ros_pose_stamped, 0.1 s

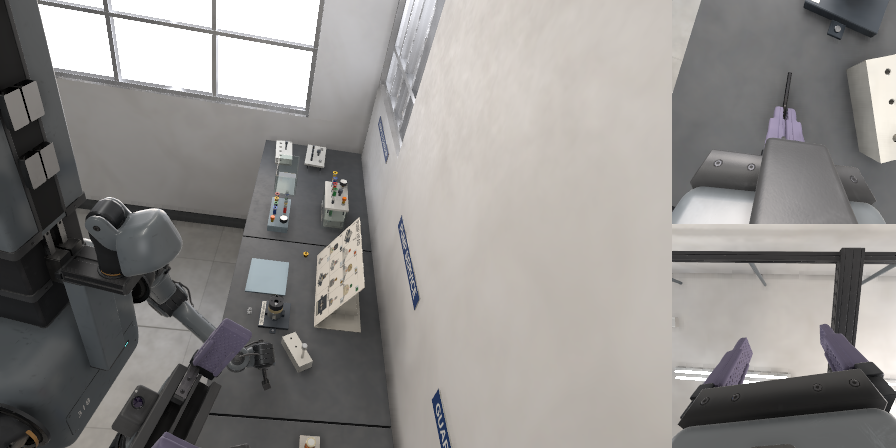R 411 -249 1069, 38 0 92, 3 100 -2, 94. L 302 439 33, -15 45 -88, 94 33 1, 5. Base. Camera 487 -424 1398, -2 79 -62, 97 16 17
right_pose: {position: {x: 0.4106, y: -0.2490, z: 1.0690}, orientation: {x: -0.005, y: 0.196, z: -0.018, w: 0.980}}
right_gripper: {position: 0.0940}
left_pose: {position: {x: 0.3018, y: 0.4393, z: 0.0333}, orientation: {x: -0.560, y: -0.792, z: -0.143, w: 0.196}}
left_gripper: {position: 0.0049}
base: {forward: 0.0000, left: 0.0000, turn_left: 0.000}

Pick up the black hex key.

right_pose: {position: {x: 0.4107, y: -0.2491, z: 1.0691}, orientation: {x: -0.005, y: 0.196, z: -0.018, w: 0.980}}
left_pose: {position: {x: 0.3082, y: 0.4476, z: 0.0508}, orientation: {x: -0.498, y: -0.854, z: -0.078, w: 0.127}}
left_gripper: {position: 0.0005}
